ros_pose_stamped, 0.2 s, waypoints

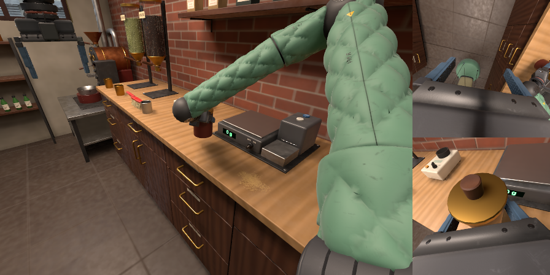R 755 -566 1044, 44 -74 -51, -86 -50 0, 89. L 810 -109 1293, 0 0 -100, 0 -100 0, 110. Camera 134 -64 1387, 67 -56 -48, -64 -77 0
right_pose: {position: {x: 0.7553, y: -0.5658, z: 1.0438}, orientation: {x: 0.752, y: -0.433, z: 0.431, w: 0.246}}
right_gripper: {position: 0.0891}
left_pose: {position: {x: 0.8102, y: -0.1092, z: 1.2932}, orientation: {x: -1.000, y: -0.001, z: 0.001, w: 0.001}}
left_gripper: {position: 0.1100}

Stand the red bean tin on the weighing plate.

right_pose: {position: {x: 0.7494, y: -0.5808, z: 1.0926}, orientation: {x: 0.744, y: -0.444, z: 0.431, w: 0.253}}
right_gripper: {position: 0.0792}
left_pose: {position: {x: 0.8100, y: -0.1084, z: 1.2933}, orientation: {x: -1.000, y: -0.001, z: 0.001, w: 0.001}}
